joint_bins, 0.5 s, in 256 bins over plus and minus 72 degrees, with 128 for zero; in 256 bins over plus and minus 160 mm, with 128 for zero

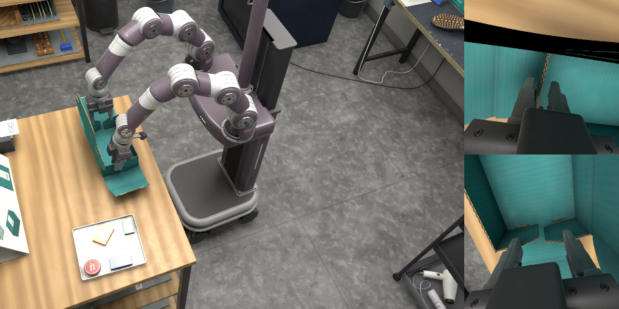R joints -9 34 18 84 0 43 -80, 508 -118 882, 2 0 -100, 100 -1 2, 63. L joints -12 30 25 87 -4 26 14, 521 102 862, 21 -1 -98, -3 -100 0, 24. Torso joints 652. Base. Camera 768 1115 2400, -36 -47 -81, -88 45 13

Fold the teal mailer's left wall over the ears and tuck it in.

128 128 128 128 128 128 128 170 143 113 125 135 151 135 96 55 128 128 128 128
